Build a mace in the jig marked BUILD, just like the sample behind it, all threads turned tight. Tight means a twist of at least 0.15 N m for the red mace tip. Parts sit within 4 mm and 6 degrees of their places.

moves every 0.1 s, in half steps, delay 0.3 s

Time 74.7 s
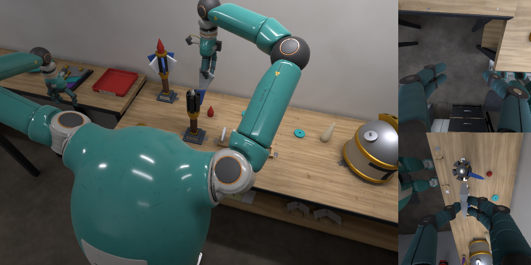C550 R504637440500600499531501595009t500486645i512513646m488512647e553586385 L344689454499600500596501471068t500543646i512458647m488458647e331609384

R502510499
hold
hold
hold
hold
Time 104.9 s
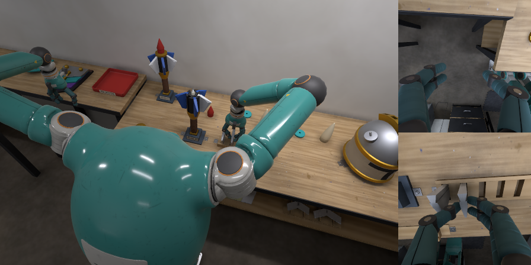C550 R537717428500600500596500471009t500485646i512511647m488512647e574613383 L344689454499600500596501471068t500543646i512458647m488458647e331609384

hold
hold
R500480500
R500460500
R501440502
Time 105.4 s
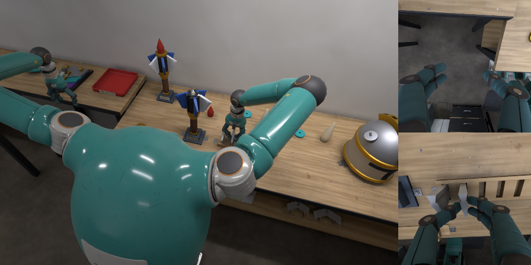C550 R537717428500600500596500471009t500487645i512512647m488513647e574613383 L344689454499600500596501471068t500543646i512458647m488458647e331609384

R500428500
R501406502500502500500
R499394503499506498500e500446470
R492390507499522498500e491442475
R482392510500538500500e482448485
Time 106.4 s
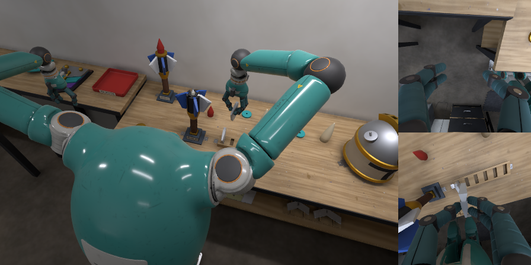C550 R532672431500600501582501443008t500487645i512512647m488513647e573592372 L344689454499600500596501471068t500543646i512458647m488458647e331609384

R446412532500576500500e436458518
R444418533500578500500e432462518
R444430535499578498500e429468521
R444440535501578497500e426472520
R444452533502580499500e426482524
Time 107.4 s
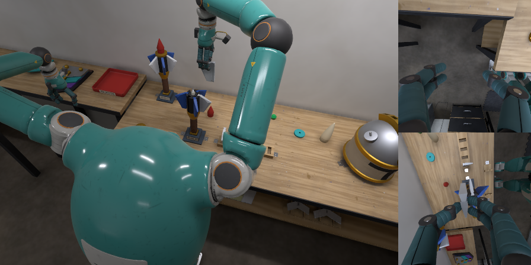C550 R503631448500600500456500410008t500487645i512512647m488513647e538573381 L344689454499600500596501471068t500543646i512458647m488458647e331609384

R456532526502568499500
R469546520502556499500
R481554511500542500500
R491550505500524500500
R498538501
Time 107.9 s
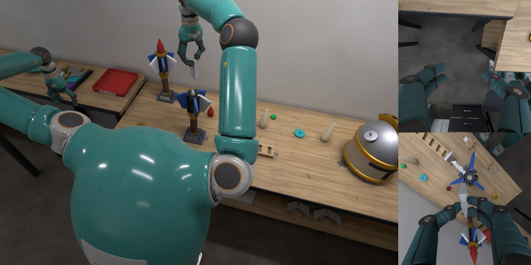C550 R489634456500600500409500459008t500487645i512512647m488513647e521576388 L344689454499600500596501471068t500543646i512458647m488458647e331609384

R500522500
R500510500
hold
hold
hold
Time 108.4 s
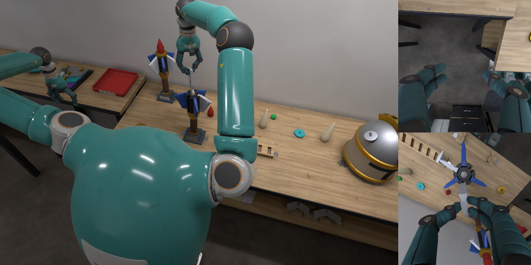C550 R487644457500600500404500473008t500487645i512512647m488513647e519579391 L344689454499600500596501471068t500543646i512458647m488458647e331609384

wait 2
R500506500503508503500
R499512498504514505500
R501514497501510504500e502494495
R502516499
R500516500
R500516500500500500500
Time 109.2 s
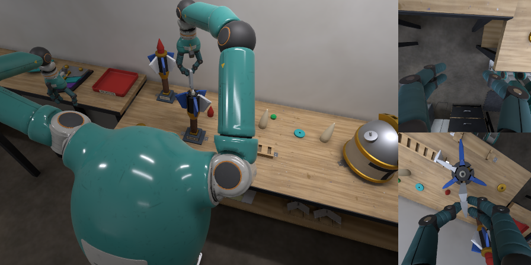C550 R487645457498600501402499478008t500487645i512512647m488513647e520578390 L344689454499600500596501471068t500543646i512458647m488458647e331609384

R500508500
hold
R500500500
hold
R500502500
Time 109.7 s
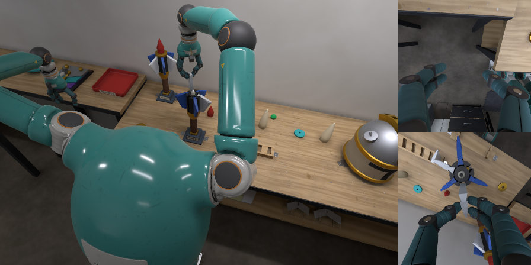C550 R487649457498600501402498479008t500487645i512512647m488513647e520578390 L344689454499600500596501471068t500543646i512458647m488458647e331609384

R500516500
R499532498500498500500
R499550498
R499560498500498500500
R499560498500498500500
R499552498500498500500
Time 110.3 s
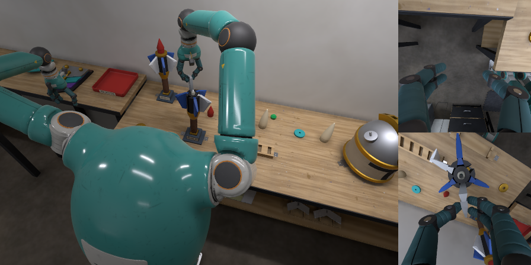C550 R487654457498600502402498479008t500487645i512512647m488513647e520579391 L344689454499600500596501471068t500543646i512458647m488458647e331609384

R500540500500498500500
R500530500m500499500
R499516498t500501500i500499500
Rt500499500i500501500m500501500
R500500500t500498500i500502500m500502500
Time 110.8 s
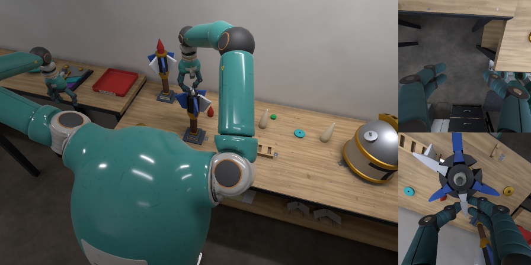C550 R487668457498600501403498477008t500487645i512512647m488513647e521584394 L344689454499600500596501471068t500543646i512458647m488458647e331609384

Rt500496500i500504500m500504500
Rt500496500i500504500m500504500
hold
Rt500498500i500502500m500501500
hold
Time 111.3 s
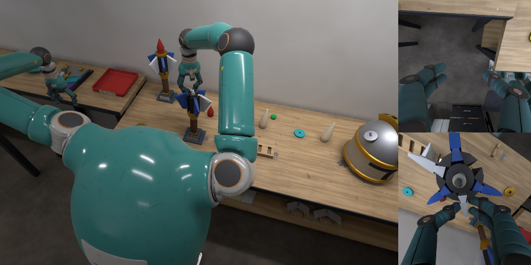C550 R487669457498600501403498477014t500484646i512515647m488516647e521585395 L344689454499600500596501471068t500543646i512458647m488458647e331609384

hold
R500482500
R501462502
R499444503
R501440502500496500500
R513442512500486500500
R528448526500474500500
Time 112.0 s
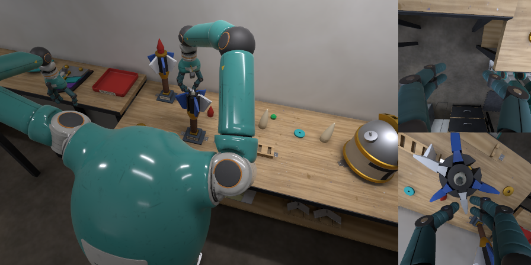C550 R487665457498600501403498477019t500482646i512517647m488517647e521583394 L344689455499600500596501471068t500543646i512458647m488458647e331609384

R551456541500460500500
R567462553498448501500
R579474557498436501500
R585486555500428500500
R583498543500424500500
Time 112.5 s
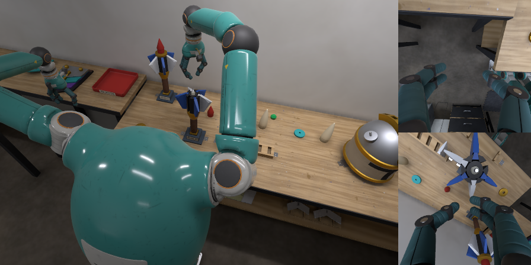C550 R493650462498600501409498459019t500482646i512517647m488517647e524583394 L344689454499600500596501471068t500543646i512458647m488458647e331609384

R576508530500424500500
R567520515502422499500
R559530500502422499500
R552540486500422500500e552488484
R543548472500422500500e563480475
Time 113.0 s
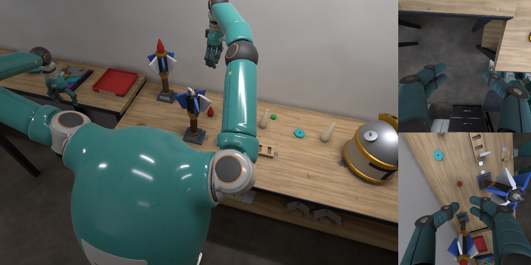C550 R516647474498600499454498411019t500481646i512517647m488517647e527599401 L344689454499600500596501471068t500543646i512458647m488458647e331609384

R532556457500424500500
R522562443501424502500
R514572431501426502500
R507574423501430502500
R497576418501436502500
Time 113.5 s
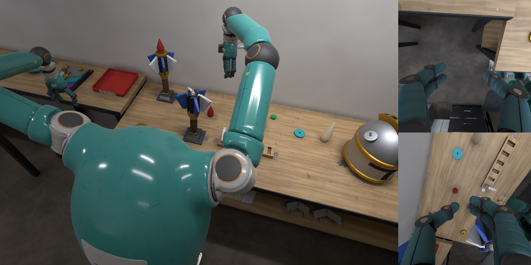C550 R529659469500600499525499403019t500481646i512517647m488517647e543597397 L344689455499600500596501471068t500543646i512458647m488458647e331609384

R490578419500442500500
R486578418500446500500e535506479
R485576422499452503500e526508484
R485570433499460503500
R485564446500468500500
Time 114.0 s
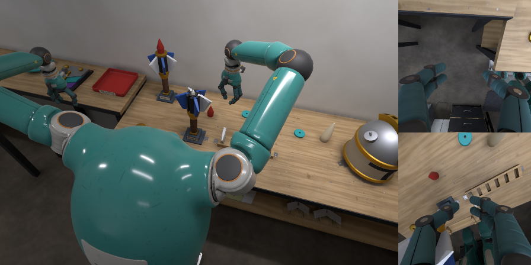C550 R530680449500600500578500437019t500481646i512517647m488517647e561596387 L344689454499600500596501471068t500543646i512458647m488458647e331609384

R489554464498478501500
R494536483498486501500
R497522492500492500500
R499510496
hold
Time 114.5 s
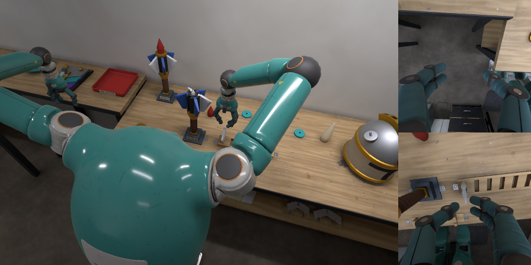C550 R526698432500600500595500468019t500481646i512517647m488517647e566600385 L344689454499600500596501471068t500543646i512458647m488458647e331609384

hold
hold
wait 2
R502518499
R501538497
R501552497
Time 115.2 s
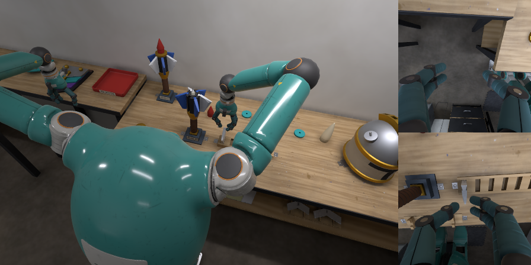C550 R526701431500600500596500471019t500481646i512517647m488517647e566601386 L344689454499600500596501471068t500543646i512458647m488458647e331609384

R502556499
R500552500501500502500
R499540498
R500522500e493508509
R500506500
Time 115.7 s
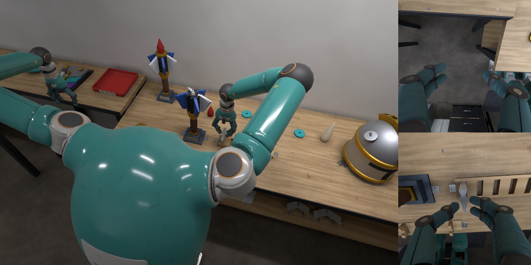C550 R526713431500600500596500471019t500481646i512517647m488517647e565607389 L344689454499600500596501471068t500543646i512458647m488458647e331609384

hold
Rt500505500i500496500m500495500
Ri500495500m500494500
Rt500505500i500495500m500494500
Rt500505500i500495500m500494500
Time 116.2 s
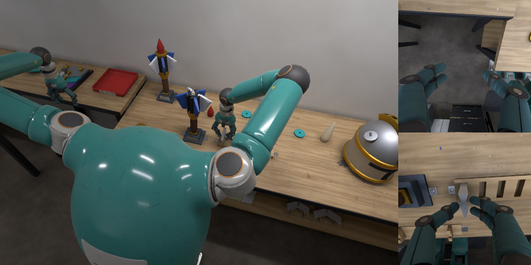C550 R526717431500600500596500472019t500482646i512517647m488517647e564610391 L344689454499600500596501471068t500543646i512458647m488458647e331609384

Rt500501500i500494500m500499500
Rt500503499i500498499m500498499
Rt500503498
Ri500500499
Rm500498499
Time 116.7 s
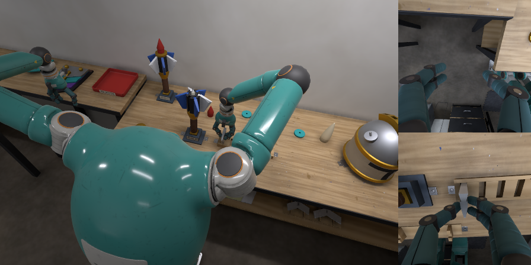C550 R526717431500600500596500471009t500486646i512512647m488512648e564610391 L344689454499600500596501471068t500543646i512458647m488458647e331609384

hold
hold
R500482500
R500460500
R501442502
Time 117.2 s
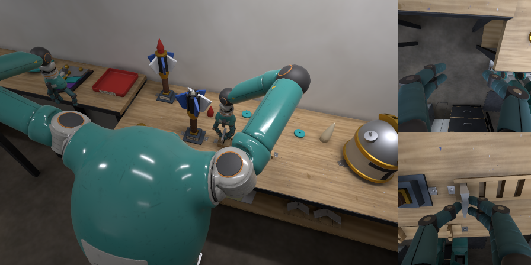C550 R526717431500600500596500471008t500487645i512513647m488512647e564610391 L344689454499600500596501471068t500543646i512458647m488458647e331609384

R500430500
R501418502
R500412500
R497420491499502498500e503454471
R493428481499504498500e500454470
